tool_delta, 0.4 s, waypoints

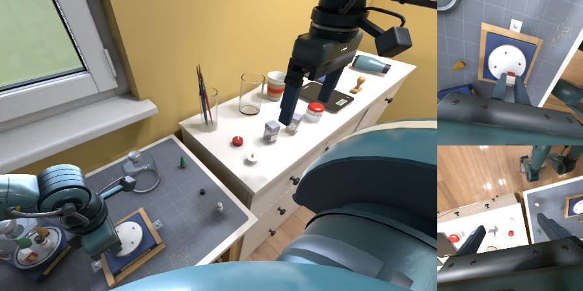R 164 206 322, 0 100 0, -79 0 -61, 110. L -232 465 170, 0 100 0, 64 0 -77, 17. Base. Camera 529, 0 69 72, 100 0 0

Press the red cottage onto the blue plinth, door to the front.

R500500499 L500500497500501501484 B499500500
